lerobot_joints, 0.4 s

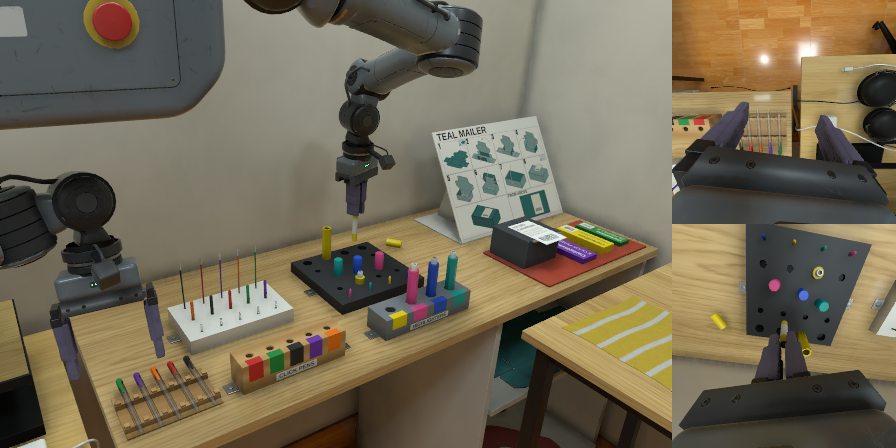R joints 18 72 -37 85 -70 -16 62, 370 -545 155, 1 -1 -100, -48 88 -1, 11. L joints -25 21 -68 127 -10 -101 76, -11 -13 170, -24 -6 -97, 4 100 -7, 94. Torso joints 584. Base. Camera -661 -22 624, 83 -38 -40, -41 -91 2
{"right_j1.pos": 17.8, "right_j2.pos": 72.0, "right_j3.pos": -36.8, "right_j4.pos": 84.9, "right_j5.pos": -69.9, "right_j6.pos": -15.7, "right_j7.pos": 62.0, "right_grip.pos": 11, "left_j1.pos": -24.9, "left_j2.pos": 20.5, "left_j3.pos": -68.2, "left_j4.pos": 126.9, "left_j5.pos": -9.8, "left_j6.pos": -100.8, "left_j7.pos": 75.8, "left_grip.pos": 100, "t1.pos": 584.5, "forward.pos": 0.0, "left.pos": 0.0, "turn_left.pos": 0.0}

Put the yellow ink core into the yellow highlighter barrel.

{"right_j1.pos": 30.3, "right_j2.pos": 71.0, "right_j3.pos": -44.3, "right_j4.pos": 90.1, "right_j5.pos": -77.1, "right_j6.pos": -16.4, "right_j7.pos": 36.4, "right_grip.pos": 9, "left_j1.pos": -24.8, "left_j2.pos": 20.5, "left_j3.pos": -68.3, "left_j4.pos": 126.8, "left_j5.pos": -9.8, "left_j6.pos": -100.8, "left_j7.pos": 76.0, "left_grip.pos": 100, "t1.pos": 584.4, "forward.pos": -0.1, "left.pos": 0.0, "turn_left.pos": 0.0}
